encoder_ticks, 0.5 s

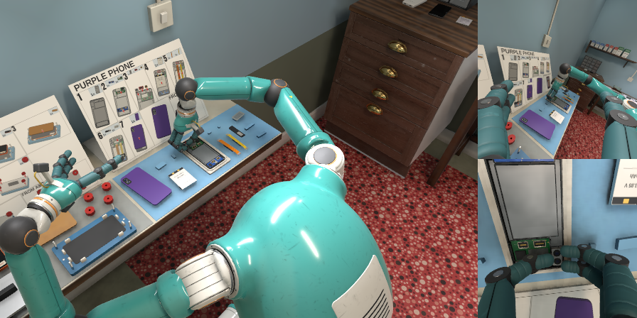R joints 120 56 -65 92 96 -96 -26, 562 -92 12, 2 8 -100, -1 100 8, 8, tips 0 -13 130, 12 12 131, -12 12 130. L joints 59 63 44 115 119 -79 97, 447 269 290, 42 -91 -7, -85 -42 31, 126, tips 0 75 145, 12 -74 147, -12 -74 147. Torso joints 261. Base. Camera -226 504 967, 47 -52 -72, -71 -70 4
3415,2681,1312,3098,3138,959,1756,8,0,-13,130,12,12,131,-12,12,130,2720,2767,2552,3358,3404,1150,3147,126,0,75,145,12,-74,147,-12,-74,147,261,0,0,2048

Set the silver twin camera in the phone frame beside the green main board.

3413,2681,1312,3099,3136,961,1756,10,0,-15,129,12,14,131,-12,14,131,2720,2767,2551,3357,3404,1150,3147,126,0,75,145,12,-74,147,-12,-74,147,261,0,0,2048
